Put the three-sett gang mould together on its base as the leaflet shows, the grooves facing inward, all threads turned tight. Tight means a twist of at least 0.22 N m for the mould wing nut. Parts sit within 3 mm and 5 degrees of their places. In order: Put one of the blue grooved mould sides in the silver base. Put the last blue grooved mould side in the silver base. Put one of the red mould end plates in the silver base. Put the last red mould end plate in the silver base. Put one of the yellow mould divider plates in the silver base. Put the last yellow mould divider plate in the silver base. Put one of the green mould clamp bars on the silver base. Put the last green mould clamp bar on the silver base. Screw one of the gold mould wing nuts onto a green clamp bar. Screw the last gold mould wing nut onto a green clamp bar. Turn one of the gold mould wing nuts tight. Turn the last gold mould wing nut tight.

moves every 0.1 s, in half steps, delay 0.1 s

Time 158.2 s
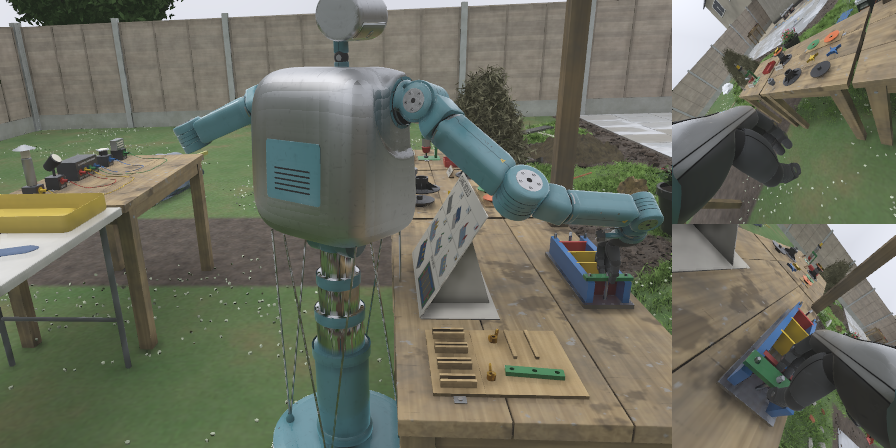C519 R664645557504600499507500600027t515525624i521567625m504567626e596582527 L453596733499600500437499422024t515473624i521434625m504434625e390566664

hold
Ri500501500
hold
hold
R498478501t500499500i500502500m500503500
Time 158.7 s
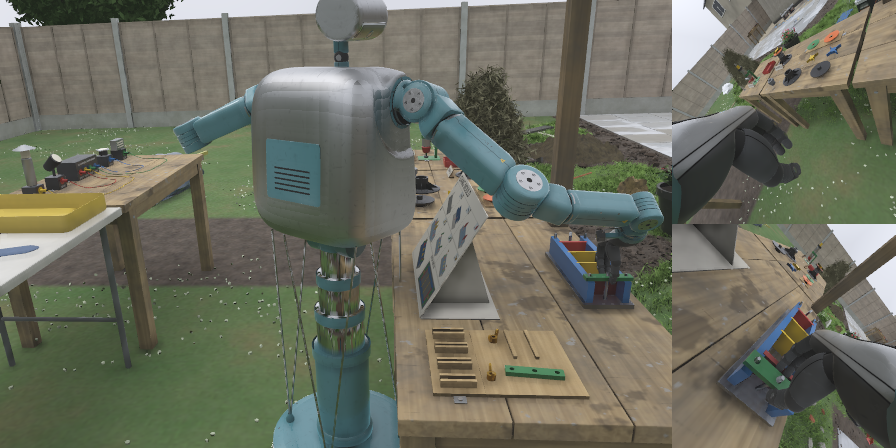C519 R664645557504600499507500600031t515523624i521569625m504570625e596582527 L453596733499600500437499422024t515473624i521434625m504434625e390566664

R497454499i500503500
R488438492i500502500m500501500
R472436482500502500500
R447450465
R422468450501502502500e420498446
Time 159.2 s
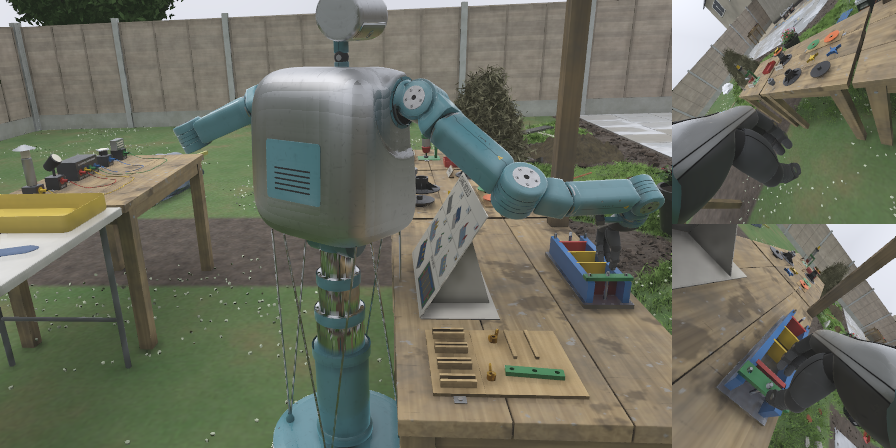C519 R662633555504600499508500600034t515523624i521571625m504572625e592579521 L453596733499600500437499422024t515473624i521434625m504434625e390566664

R408488439501504502500e407504450
R405500436501504502500
R406508435501504502500
R407510432501504502500
R412510428499504503500
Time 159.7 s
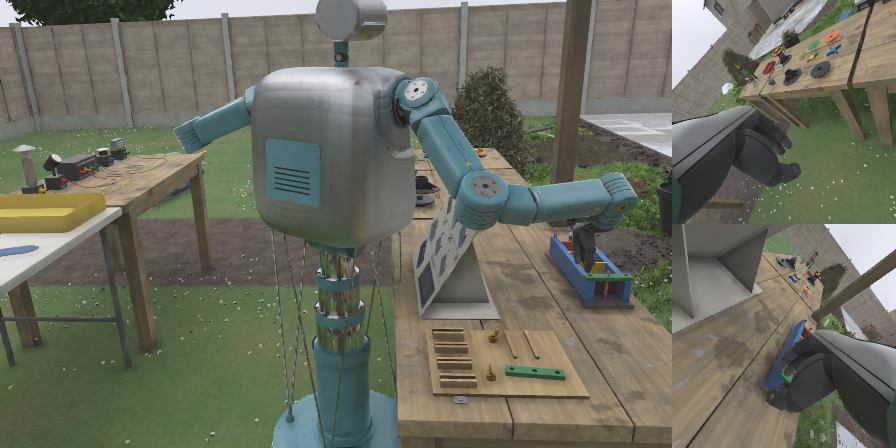C519 R639630540504600500511500599034t515523624i521571625m504572625e568580509 L453596733499600500437500422024t515473624i521434625m504434625e390566664

R416510422499504503500
R420510418501504502500
R425510413502504504500
R430510411499504503500e453498502
R435512407499504503500e464498503
